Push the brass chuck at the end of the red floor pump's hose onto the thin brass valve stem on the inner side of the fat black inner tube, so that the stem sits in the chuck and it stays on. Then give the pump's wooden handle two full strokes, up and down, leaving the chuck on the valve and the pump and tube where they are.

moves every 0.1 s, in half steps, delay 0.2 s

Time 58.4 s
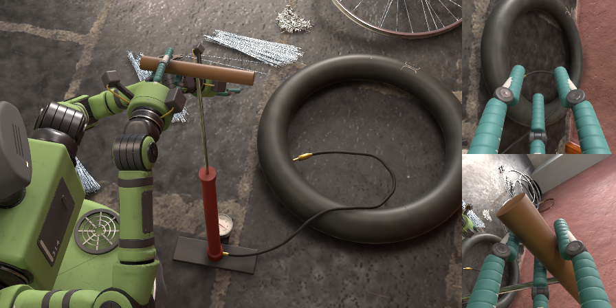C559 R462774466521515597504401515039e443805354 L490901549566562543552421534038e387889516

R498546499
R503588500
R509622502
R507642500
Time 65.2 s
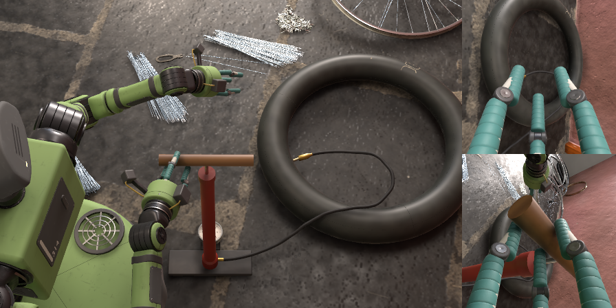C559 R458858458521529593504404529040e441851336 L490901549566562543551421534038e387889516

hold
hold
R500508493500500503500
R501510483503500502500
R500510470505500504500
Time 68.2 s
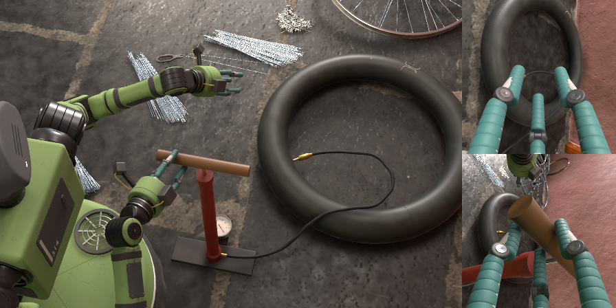C559 R456861461541523588506403523040e434873345 L490901549566562543551421534038e387889516

R503550500
R503542500
R503532500e480526503
Re482524507
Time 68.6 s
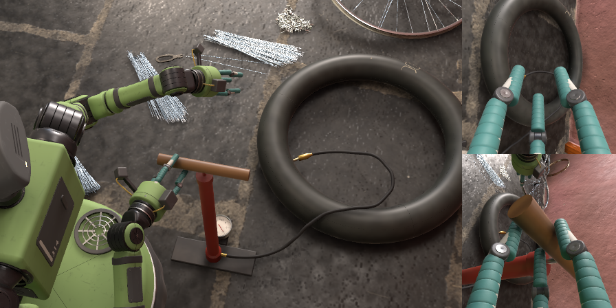C559 R456866461541522589505403522040e431876344 L490901549566561543551421534038e387889516

R503518500
R503518500496502505538
R503516500
hold
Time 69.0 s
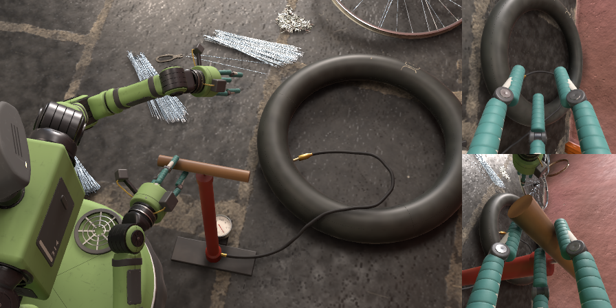C559 R456867461541521589505402521040e428880345 L490901549566561543551421534038e387889516

hold
hold
R499500502
hold
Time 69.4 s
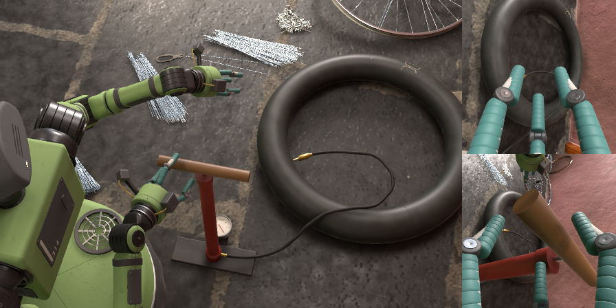C559 R457869461541524588507403523079e428880345 L490901549566562543552421534038e387889516

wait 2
R496500482
R492500464
R490500444
R491500436e471496435
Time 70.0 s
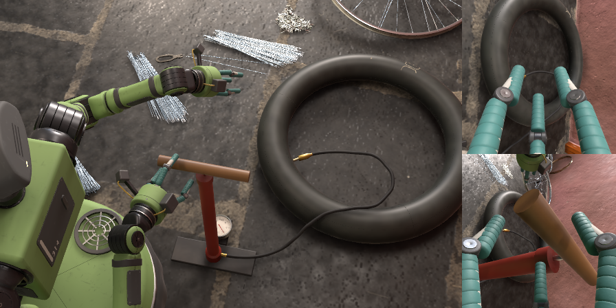C559 R456869459541524588507403523079e428880345 L490901549566562543552421534038e387889516

R499500422e462494424
R505500411e459482411
R507502405
R506500409
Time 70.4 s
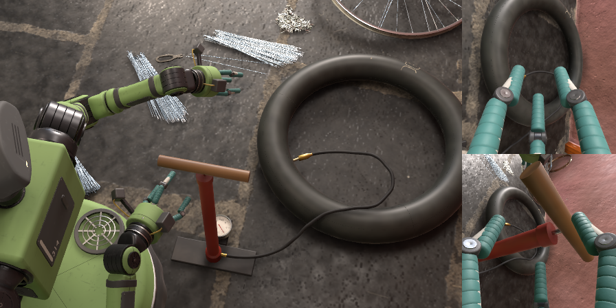C559 R455869446541524588507403523079e423879333 L490901549566562543551421534038e387889516

R504500438
R503498470
hold
hold
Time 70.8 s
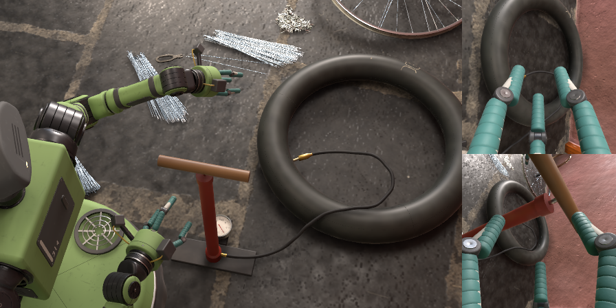C559 R456869432541524588507403523079e415873317 L490901549566562543551421534038e387889516

hold
hold
hold
hold
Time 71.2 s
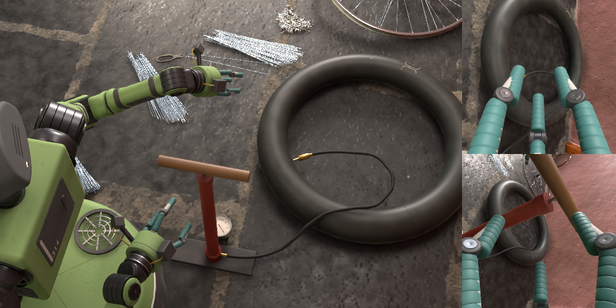C559 R456869432541524588507403523079e415872316 L490901549566562543552421534038e387889516

hold
hold
hold
hold
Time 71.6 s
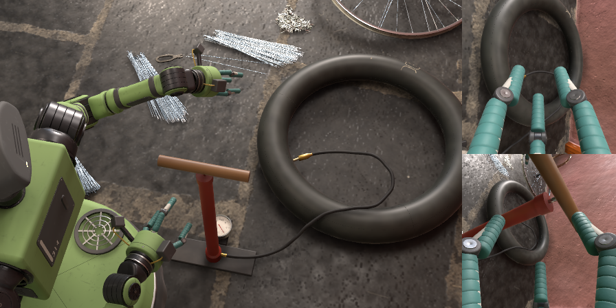C559 R456869432541524588507403523079e415872316 L490901549566562543552421534038e387889516

done
